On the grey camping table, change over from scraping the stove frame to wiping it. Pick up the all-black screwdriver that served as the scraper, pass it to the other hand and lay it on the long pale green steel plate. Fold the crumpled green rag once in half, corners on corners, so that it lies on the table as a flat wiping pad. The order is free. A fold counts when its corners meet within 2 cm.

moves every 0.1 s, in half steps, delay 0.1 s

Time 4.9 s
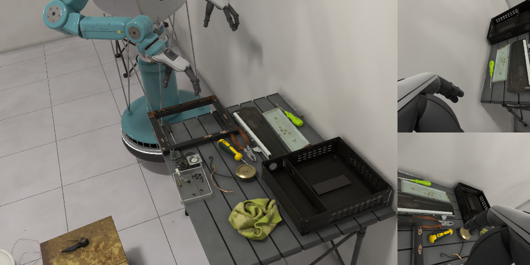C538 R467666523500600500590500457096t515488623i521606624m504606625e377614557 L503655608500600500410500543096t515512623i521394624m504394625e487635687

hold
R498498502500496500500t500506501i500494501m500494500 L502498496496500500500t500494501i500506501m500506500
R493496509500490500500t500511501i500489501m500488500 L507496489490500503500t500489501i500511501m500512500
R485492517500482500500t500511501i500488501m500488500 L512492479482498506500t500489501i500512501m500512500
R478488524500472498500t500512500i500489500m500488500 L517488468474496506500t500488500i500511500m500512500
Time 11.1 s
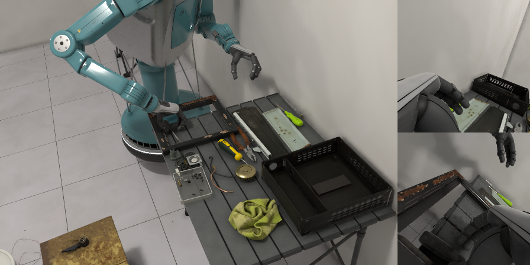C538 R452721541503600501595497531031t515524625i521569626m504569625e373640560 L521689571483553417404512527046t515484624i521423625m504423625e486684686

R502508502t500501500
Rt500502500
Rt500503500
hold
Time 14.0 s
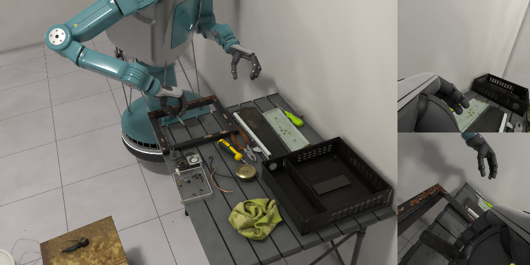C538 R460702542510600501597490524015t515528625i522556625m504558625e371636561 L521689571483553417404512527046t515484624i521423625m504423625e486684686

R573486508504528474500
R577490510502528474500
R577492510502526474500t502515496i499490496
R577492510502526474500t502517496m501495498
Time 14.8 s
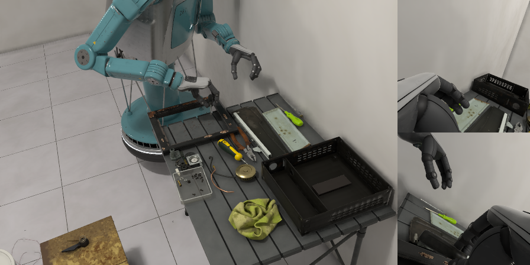C538 R494698546545589495588455486014t515528625i520556626m504558625e387664583 L521689571483553417404512527046t515484624i521423625m504423625e486684686

R577492512502528476500t502517495i500489495e561546555
R577490512502526476500t502516496i500490496e564540551
R573492510502524476500t502517495i499489496e567534553
R559492509502520480500t501513497i499492497m500497499e556522547
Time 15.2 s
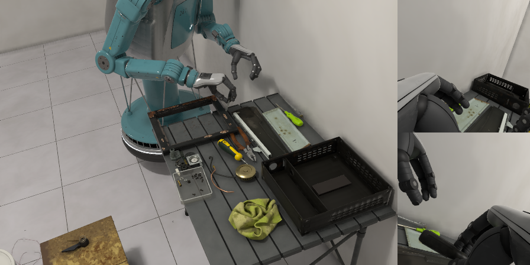C538 R508696547556582487576442471014t515528625i521556625m504558625e397671591 L521689571483553417404512527046t515484624i521423625m504423625e486684686

R539494507501514486500t501515496i499490496e539514531
R520498504t501513497i499491497e519506514
R506500501500502498500e506502503
hold
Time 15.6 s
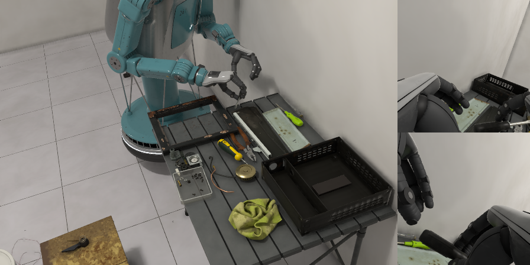C538 R516695548562577482569437464015t515528625i521556626m504558625e406675598 L521689571483553417404512527046t515484624i521423625m504423625e486684686

hold
hold
L499504494t500494500i500505500m500505500
L499508486
L498514474t500498500i500501500m500501500e508498481
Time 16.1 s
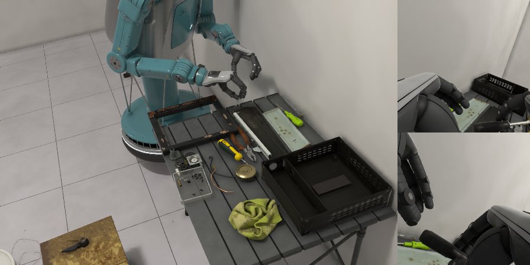C538 R516695549562577482568436464015t515528625i520556626m504558625e406675598 L521690570483553417404512527043t515483624i521424625m504424625e486684686

L497520466t501491499i500505499m500503499e518498476
L497522462t500499500i500502500m500502500e522498472
L495522462t501493499i500505499m500503499e520498472
L498516472t500502500i500499500m500500501e518498478
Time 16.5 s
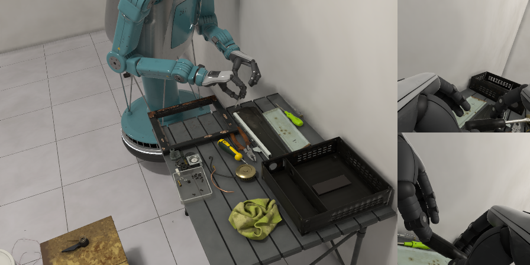C538 R516695548562577482568436464015t515528625i520556626m504558625e406675598 L520693564483553417404512527031t515475624i521430625m504429625e489684681

L498510482e513498487
L499506490e507498493
Le504498498
hold
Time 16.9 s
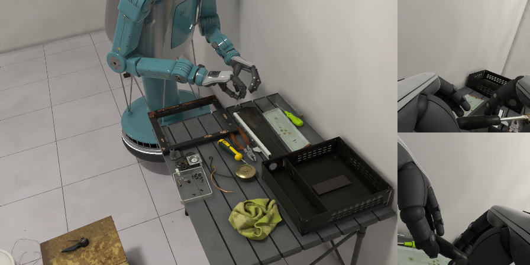C538 R516695548562577482568436464015t515528625i520556626m504558625e406675598 L520696559483553417404512527033t515477624i521429625m504428626e492683677

hold
Lt500499500i500501500m500504499
Lt500496500i500504500m500506499
Lm500506500
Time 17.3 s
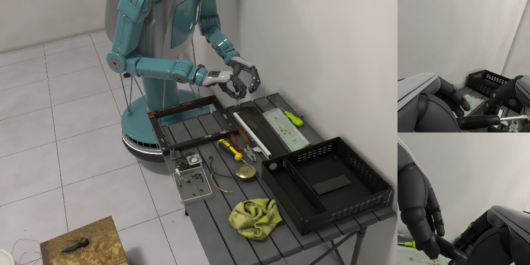C538 R516695548562577482568436464015t515528625i520556626m504558625e406675598 L520696559483553417404512527031t515477624i521430625m504431625e492683677

Li500504500m500505500
Lt500497500i500504500m500505500
Lm500505500
Lt500497500i500504500m500505500
